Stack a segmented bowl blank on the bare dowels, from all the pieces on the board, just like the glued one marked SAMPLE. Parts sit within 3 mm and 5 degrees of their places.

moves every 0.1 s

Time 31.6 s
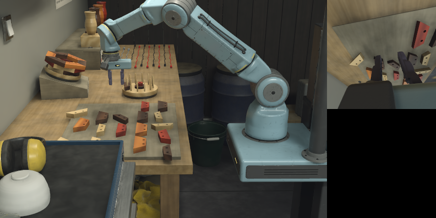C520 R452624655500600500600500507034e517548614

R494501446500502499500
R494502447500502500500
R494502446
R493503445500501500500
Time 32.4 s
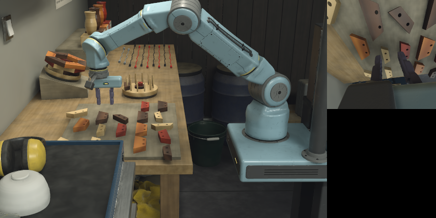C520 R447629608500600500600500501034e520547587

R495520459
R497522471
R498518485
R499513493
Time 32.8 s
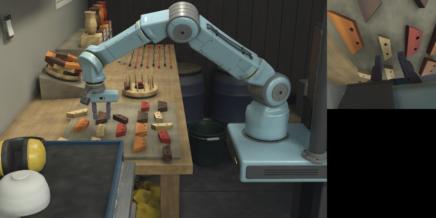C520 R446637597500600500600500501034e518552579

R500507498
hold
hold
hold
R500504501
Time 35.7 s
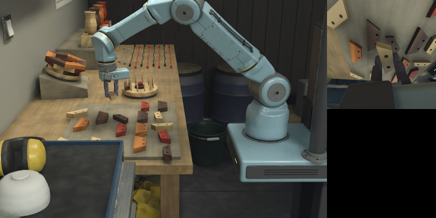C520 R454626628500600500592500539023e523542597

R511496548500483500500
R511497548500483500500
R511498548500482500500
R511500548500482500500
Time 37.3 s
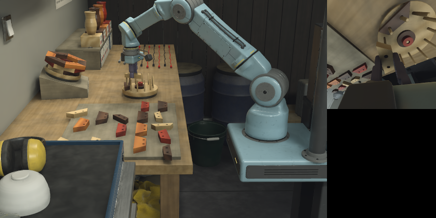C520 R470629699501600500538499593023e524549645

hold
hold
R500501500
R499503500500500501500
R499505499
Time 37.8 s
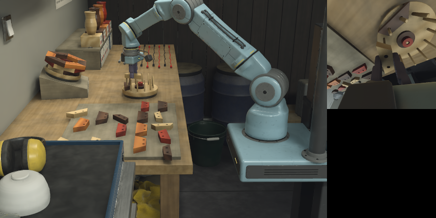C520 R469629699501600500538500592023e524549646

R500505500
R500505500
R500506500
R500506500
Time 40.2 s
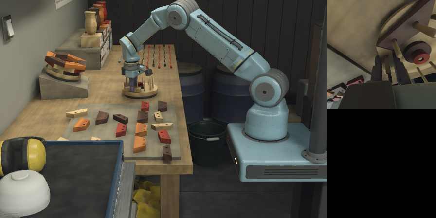C520 R469644699501600500538500592023e521555648

hold
R500500500500500500510
R500500500500500500508
hold
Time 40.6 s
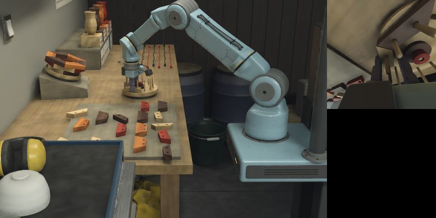C520 R469644699500600500538500592033e521555648

hold
hold
hold
hold
hold
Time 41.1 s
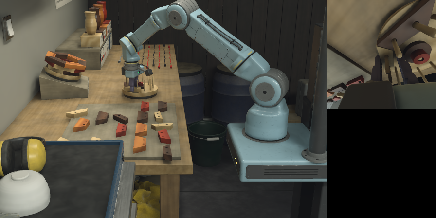C520 R469644699500600500538500592031e521555648

R499493499
R499484498
R500472499
R500466499500500500503
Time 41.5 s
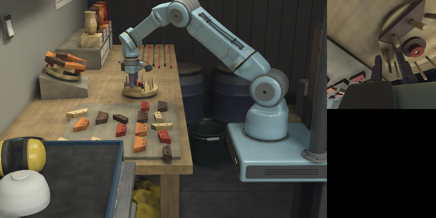C520 R469639698500600500538500592031e523552647

R499469495
R498477486
R497485472500503500500
R496490457500507500500
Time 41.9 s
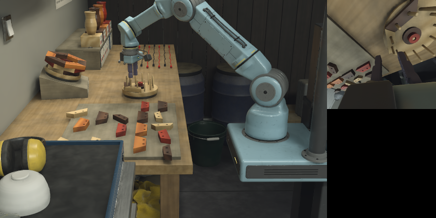C520 R468627692500600500540500592034e526546641

R495494448500509499500
R495496448500509499500
R495497447500510500500
R495499447500510500500
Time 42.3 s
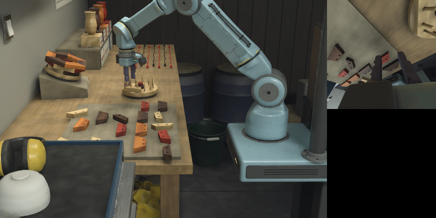C520 R466624669500600500553500585034e527539626

R495501448500510500500
R495502447500510500500
R495503447500509500500
R495506448500509500500e500499468
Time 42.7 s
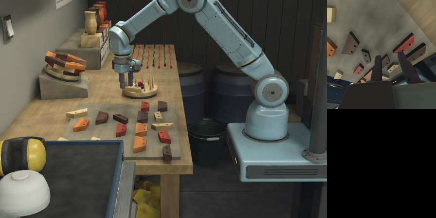C520 R464625645500600501565500576034e529535613

R495511450499510500500e497502469
R495516453500509500500
R496522464500506500500
R498524475500503500500
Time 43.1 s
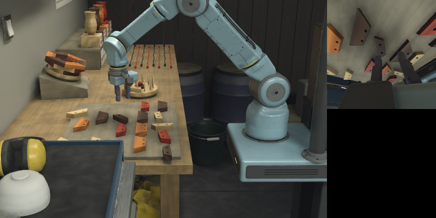C520 R462632625500600500574500567034e527537600

R499520487
R499513495500501500500
R500507499
hold
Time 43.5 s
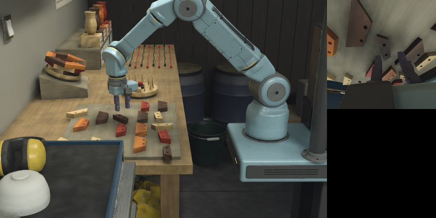C520 R462638622500600500575500566034e524540598

hold
hold
R499504500
R498508499
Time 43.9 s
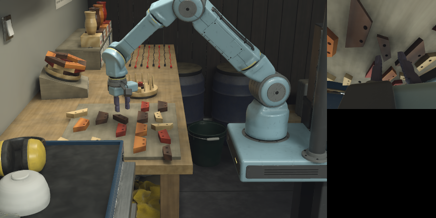C520 R462640622500600500575500566034e524540598

R498512499
R499514499500501500500
R499514500
R500512500
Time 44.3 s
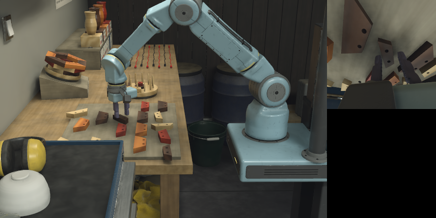C520 R461645621500600500576500565034e521543598

R501510501
R501509501500500500466
R501505501
R500502500
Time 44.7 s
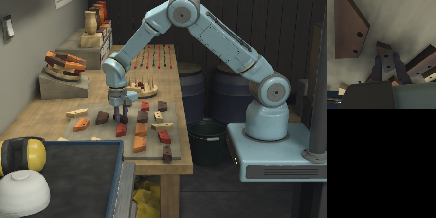C520 R462648622500600500576500565024e520545599

R500501500
hold
hold
R500493500
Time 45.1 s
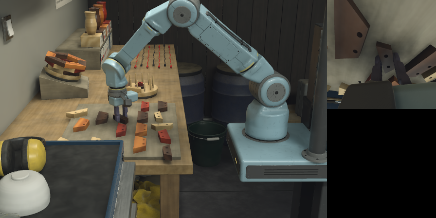C520 R462648622500600500576500565023e520545599

R500483501
R501471503500498500500
R503464508500494500500
R506465520500487500500
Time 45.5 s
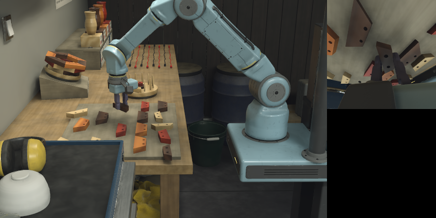C520 R462635624500600500571500570023e525539600

R510470532499480499500
R513477542499473499500
R516483549500469500500
R518489553500468500500
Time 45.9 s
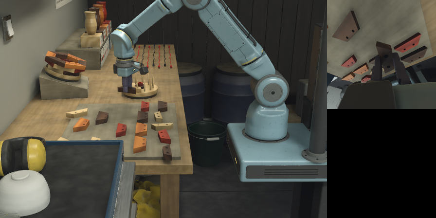C520 R469626644501600500537500593023e531533613

R518494555500467500500
R518497555500467500500
R518498555500467500500
R518500556501467500500
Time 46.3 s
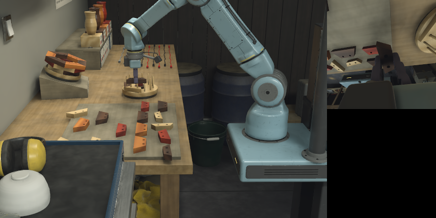C520 R476625668501600501487500599023e536532628

R518502555501467500500
R517502554501468500500
R517503553500470500500
R515505545500479500500
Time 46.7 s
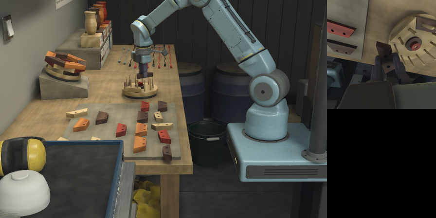C520 R484626692501600502445499583023e539535644

R512506536501488500500
R507506523501495500500
R504506512
R501504505500500500500
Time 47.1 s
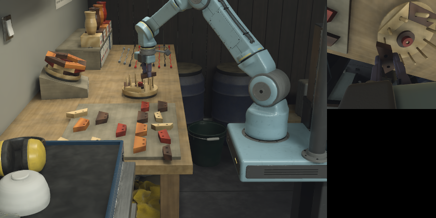C520 R487629701501600503439499579023e540538651

hold
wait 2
R500501499
R500504499499500500500
R500505499
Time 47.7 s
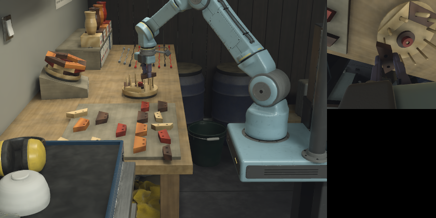C520 R487629700501600502439499579023e540539652

R500506500
R500506500
R500506500
R500506500
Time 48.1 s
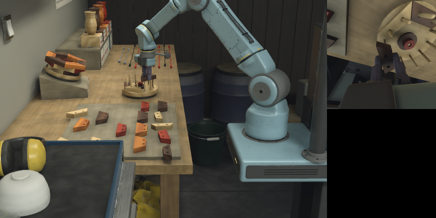C520 R487632701501600502439499579023e539540652

R500506500
R500505500
R500505500
R500506500
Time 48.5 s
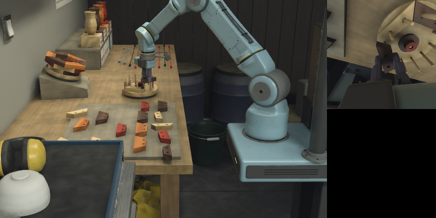C520 R487634701501600502439499579023e538541653

R500506500
R500505500
R500505500
R500506500
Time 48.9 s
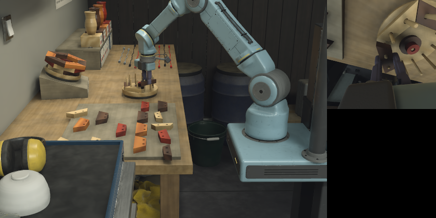C520 R487637701501600502439499579023e537542654

R500506500
R500506500
R500505500
R500505500
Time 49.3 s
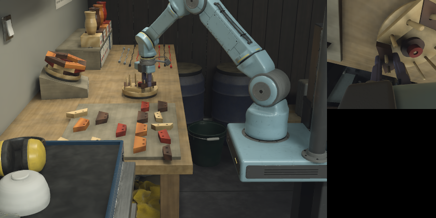C520 R487639701501600502439499579023e537543654

R500506500
R500506500
R500505500
R500505500
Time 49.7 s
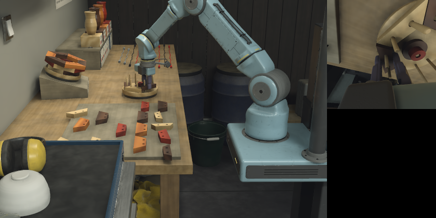C520 R487642700501600502439499579023e536544655

R500506500
R500506500
hold
R500501500
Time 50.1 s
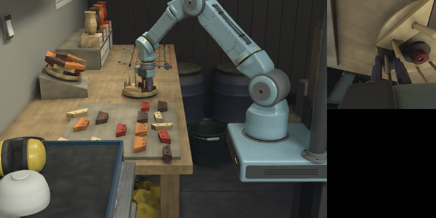C520 R487644701501600502439499579023e535545656

hold
hold
R500500500500500500510
R500500500500500500508
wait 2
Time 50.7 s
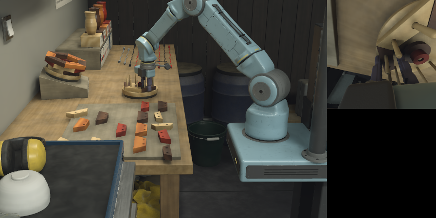C520 R487644700501600502439499579031e535545656

hold
hold
R501493499
R502484498
R501473499
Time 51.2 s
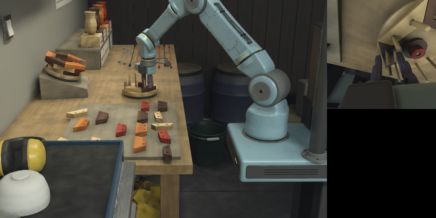C520 R487639700501600502439499579031e537543654

R500467499500500500503e508487489
R501470494e508486487
R502477486e508486486
R504486472500502500500e508483480
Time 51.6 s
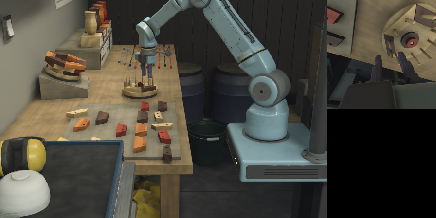C520 R488628696501600502440499580034e540537649

R506490458500505500500
R507493450500507500500
R508496448499508500500
R508497447499509500500
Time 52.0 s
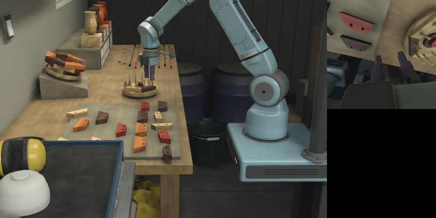C520 R491625674500600501449499586034e545528637

R508498447500509500500
R508499447500509500500
R508499448499509500500
R508500447499509500500
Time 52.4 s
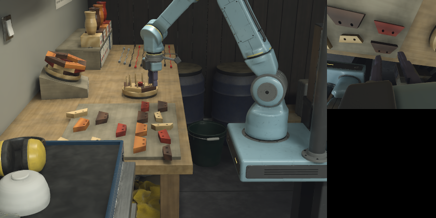C520 R494624654500600501460499592034e551522624

R507501446500509499500
R507502447500509499500
R508503447500509500500
R508505448499509500500
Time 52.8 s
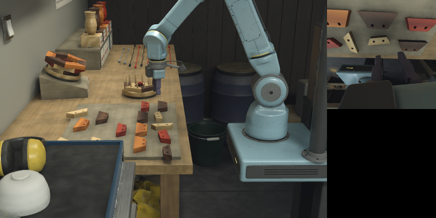C520 R498625630500600501473499596034e556519614

R507507448499509500500
R507511450500509500500
R508515452500508500500
R506520462500505500500
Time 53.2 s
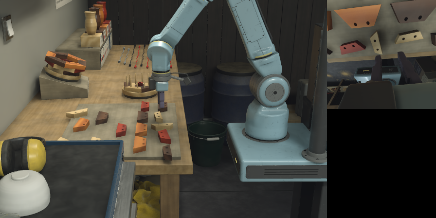C520 R501631606500600500487500599034e556518605

R504522474
R502518485499501500500
R501512494
R500506499
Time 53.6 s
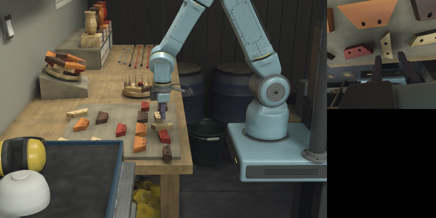C520 R502638600500600500488500599034e551521602

R500503500
hold
hold
R500503500
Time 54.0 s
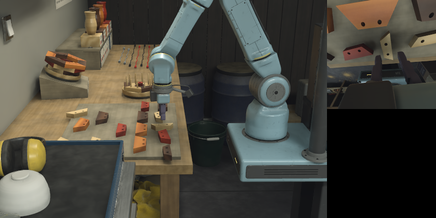C520 R502639600500600500488500599034e550521602

R499508501
R499512501
R499514501
R500514500
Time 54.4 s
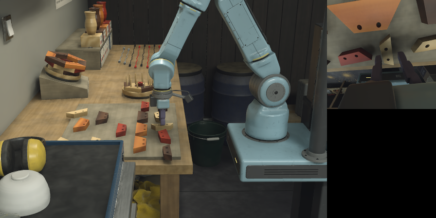C520 R502644600500600500488500599034e546523602

R500513500
R500510501
R500508502500500500466
R500505501
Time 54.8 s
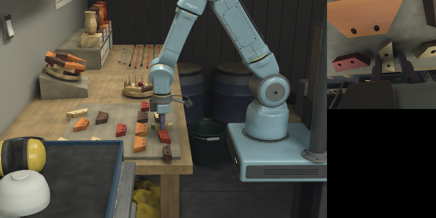C520 R502648601500600500488500599031e542526602

R500503500
hold
hold
hold
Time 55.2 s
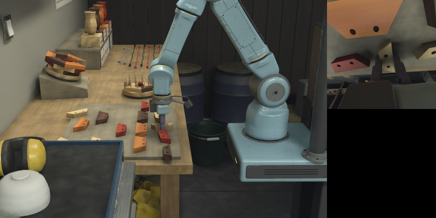C520 R502649601500600500488500599023e542526602

hold
R500493500
R500484500
R499472504
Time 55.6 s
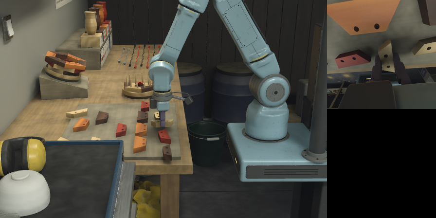C520 R502645601500600500488500599023e544524602

R497465511500499500500
R494465525500498500500
R490471537500496500500
R487478546500494500500
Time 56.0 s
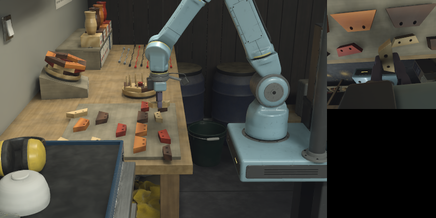C520 R499630613500600500484500599023e554519607

R487485549500493499500
R486489551500493499500
R486492552500493500500
R487495552501493500500
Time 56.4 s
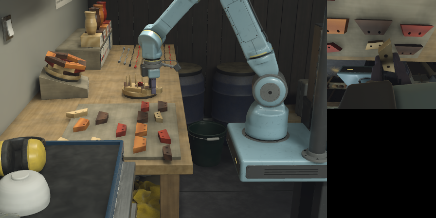C520 R493625636501600500473500596023e552520616

R486496552501493500500
R486498551500492500500
R487499551500492500500
R487499551500493500500
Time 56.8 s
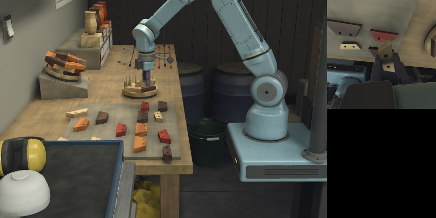C520 R487624658501600500462500592023e546525627

R486500552500493500500
R486500552500493500500e485518525
R486500551500493500500
R486501552501493501500
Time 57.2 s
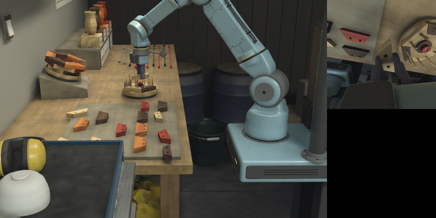C520 R480624681502600500452501588023e539533639

R487501552501493501500
R487501552500493500500
R486502552500493500500
R486503551500494500500
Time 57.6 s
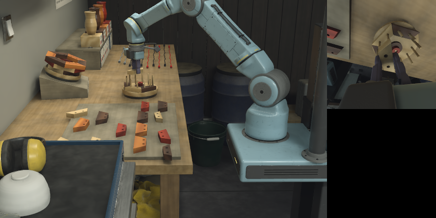C520 R474625704502600501443501582023e533545653

R487504549500495500500
R489505544
R491506535501498501500
R494505522
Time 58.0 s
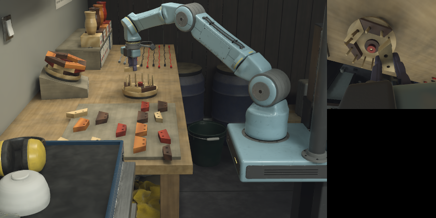C520 R470627721501600501439500579023e528561665

R497505513500500500500
R499503506
hold
hold
hold
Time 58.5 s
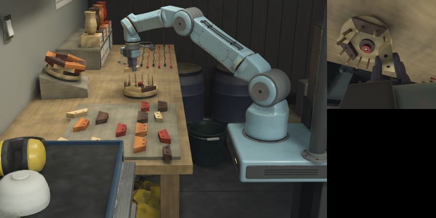C520 R469628724502600501439500579023e527565668

hold
R499502500
R499504500
R499505499501500500500
R499505499
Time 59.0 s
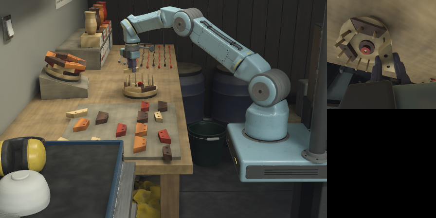C520 R469630724502600501439500579023e527565668

R500505500
R500506500
R500506500
R500506500
